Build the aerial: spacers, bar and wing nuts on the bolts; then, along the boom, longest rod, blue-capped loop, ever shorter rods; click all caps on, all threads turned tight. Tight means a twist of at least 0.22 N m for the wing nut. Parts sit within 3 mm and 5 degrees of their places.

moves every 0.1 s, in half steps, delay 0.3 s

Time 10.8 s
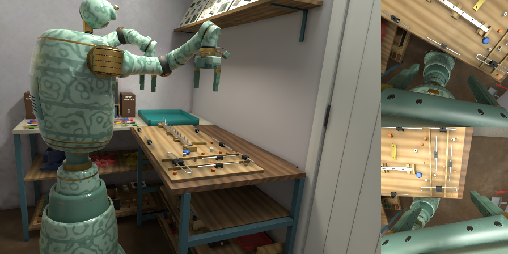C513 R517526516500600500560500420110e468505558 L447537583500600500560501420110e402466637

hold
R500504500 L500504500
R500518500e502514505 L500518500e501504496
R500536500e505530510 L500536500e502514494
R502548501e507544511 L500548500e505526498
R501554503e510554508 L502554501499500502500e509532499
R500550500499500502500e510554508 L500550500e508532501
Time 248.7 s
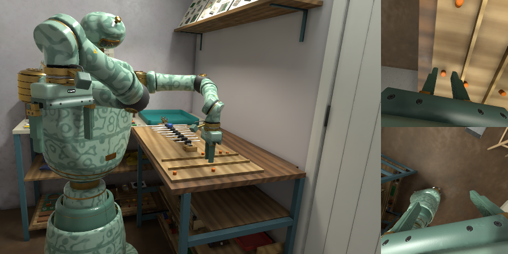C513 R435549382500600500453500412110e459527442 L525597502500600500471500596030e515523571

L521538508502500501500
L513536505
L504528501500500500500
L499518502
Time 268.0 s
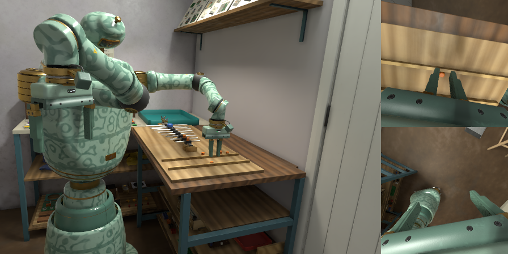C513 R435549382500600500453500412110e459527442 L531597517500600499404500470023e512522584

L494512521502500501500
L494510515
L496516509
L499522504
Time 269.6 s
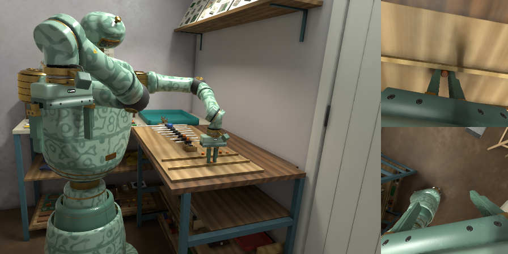C513 R435549382500600500453500412110e459527442 L530608524500600500404500471018e511527589

hold
L500482500
L500462500
L497440501
L497426501
L500424500
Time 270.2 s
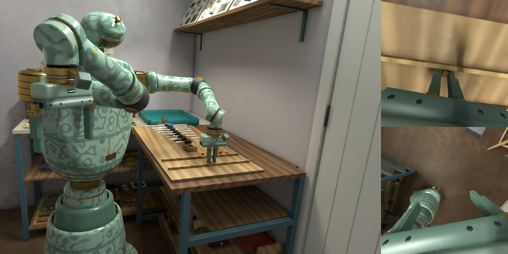C513 R435549382500600500453500412110e459527442 L530607524500600500404500471015e511527589

L500428500
L500440500e497470503
L500456500e497476503
L498476499e499484497
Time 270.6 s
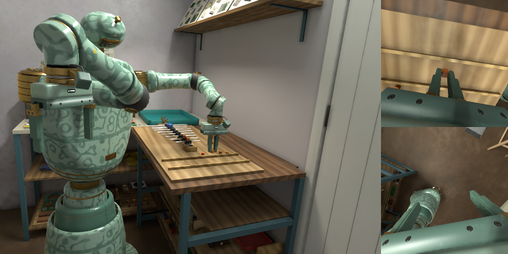C513 R435549382500600500453500412110e459527442 L530594524500600500404500471015e509520592

hold
hold
L499500502
B500500501
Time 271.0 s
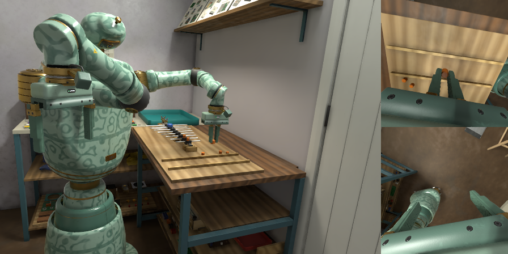C513 R435549382500600500453500412110e459527442 L530583524500600500404500471015e509515592

B500500509
B499500525
B499500542
B499501554
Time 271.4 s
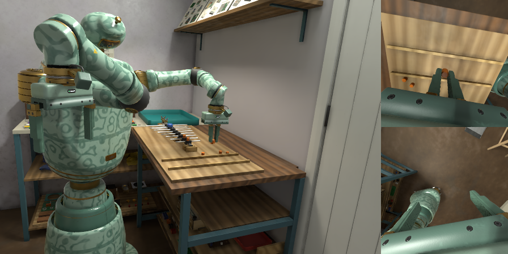C513 R435549382500600500453500411110e459527442 L530583524500600500404500471015e509515592

B498501562
B498500565
B498500563
B498500554
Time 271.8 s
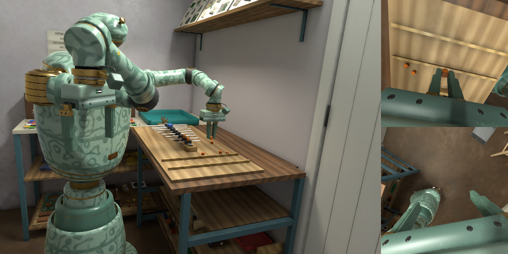C513 R450549389500600500464500407110e467527451 L528583541500600500408500460015e499515606

B499500540
B500500524
hold
hold
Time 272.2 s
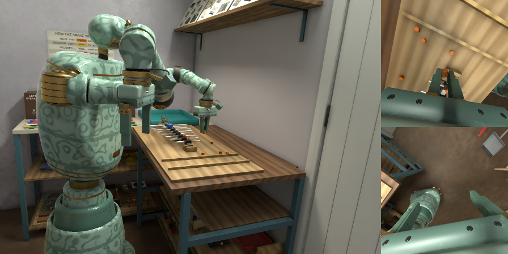C513 R471549402500600500481500402110e477528466 L520583566500600500417500444015e480515625

hold
hold
hold
hold
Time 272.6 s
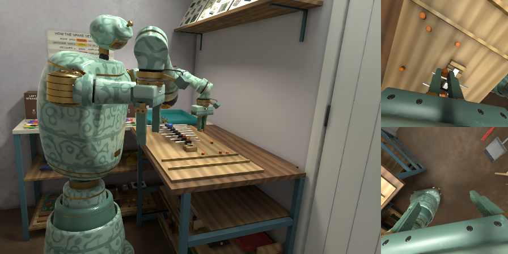C513 R476549406500600500486500401110e479528470 L518583571500600500420500440015e476515628

L489498513500490500500
L476498529500480500500
L461498545500468500500
L453500557500460500500
L448504564500456500500
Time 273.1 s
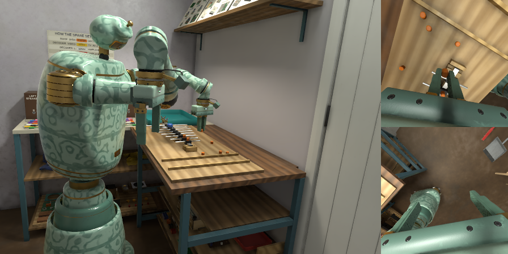C513 R476549406500600500485500401110e479527470 L517583572500600500421500438015e475515629

L447508566499454502500
L447512566501452503500
L448516564502454501500
L452520559502458501500
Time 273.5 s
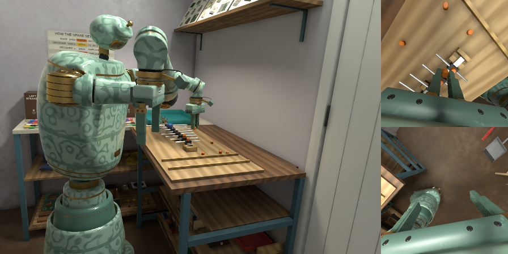C513 R476549406500600500485500401110e479527470 L508583584501600500441500419015e463517639

L460520549500464500500
L469518537500474500500
L477512526502484501500
L489506513502492501500
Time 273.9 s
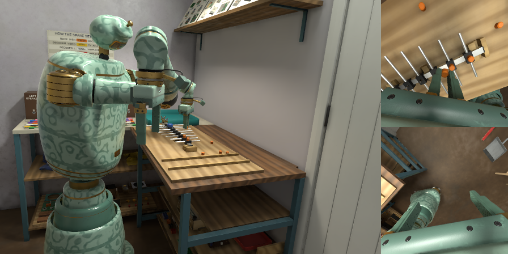C513 R476549406500600500485500401110e479527470 L497586597500600500472500404015e447523648

hold
hold
hold
L498500499
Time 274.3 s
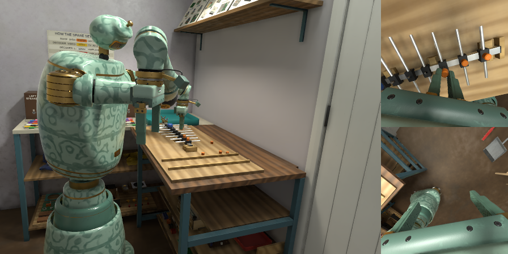C513 R476549406500600500485500401110e479527470 L492589603500600500486500401015e439526651

L497504501
L496506500499500502500
L496508500
L496510500
L495510502
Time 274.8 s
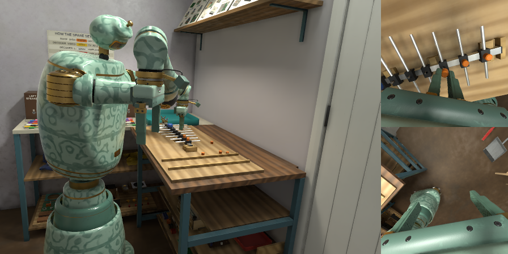C513 R476549406500600500485500401110e479527470 L492590603500600501486501401015e438526651

L495508502
L496508500
L496510499
L498510499
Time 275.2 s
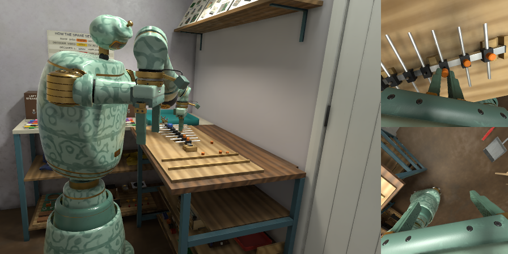C513 R476549406500600500485500401110e479527470 L491592603499600500486500401015e438527651

L500510500
L500510500
L498510499
L498510499
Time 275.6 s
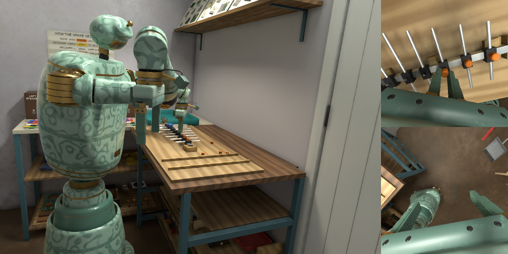C513 R476549406500600500485500401110e479527470 L491594603499600500486500401015e438527651

L498510499
L498510499
L498512499
L498516499
